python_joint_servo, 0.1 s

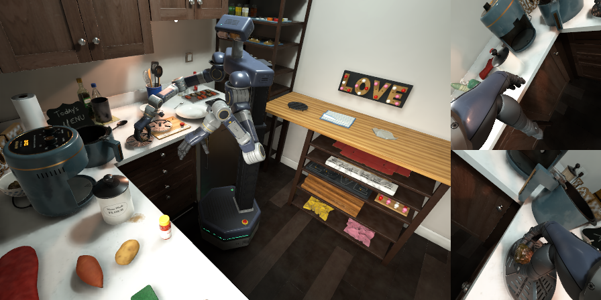R joints 25 66 -89 77 50 -51 27, 582 -18 49, 1 1 -100, 85 53 2, 38, tips 15 17 125, 24 70 126, 6 70 125, -10 43 58, -22 42 52. L joints 97 47 -46 121 65 -105 -6, 332 414 210, 0 0 -100, -100 0 0, 96, tips 15 12 123, 21 -106 124, 4 -106 125, -13 -107 122, -28 -104 102. Torso joints 679. Base. Camera 439 1274 818, -23 -79 -56, -97 25 5
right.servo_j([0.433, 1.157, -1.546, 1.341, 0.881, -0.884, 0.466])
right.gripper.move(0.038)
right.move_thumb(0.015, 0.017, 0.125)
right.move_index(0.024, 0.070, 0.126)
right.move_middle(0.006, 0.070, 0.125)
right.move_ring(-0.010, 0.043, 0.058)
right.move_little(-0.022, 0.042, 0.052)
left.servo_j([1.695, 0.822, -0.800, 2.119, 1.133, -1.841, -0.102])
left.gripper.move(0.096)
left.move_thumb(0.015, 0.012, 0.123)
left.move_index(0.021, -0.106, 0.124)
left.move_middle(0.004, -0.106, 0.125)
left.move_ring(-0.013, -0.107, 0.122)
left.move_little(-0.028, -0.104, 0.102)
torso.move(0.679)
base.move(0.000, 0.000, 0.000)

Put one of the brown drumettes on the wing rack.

right.servo_j([0.432, 1.120, -1.568, 1.311, 0.851, -0.841, 0.465])
right.gripper.move(0.023)
right.move_thumb(0.016, 0.024, 0.124)
right.move_index(0.023, 0.065, 0.125)
right.move_middle(0.006, 0.066, 0.124)
right.move_ring(-0.011, 0.043, 0.057)
right.move_little(-0.021, 0.042, 0.052)
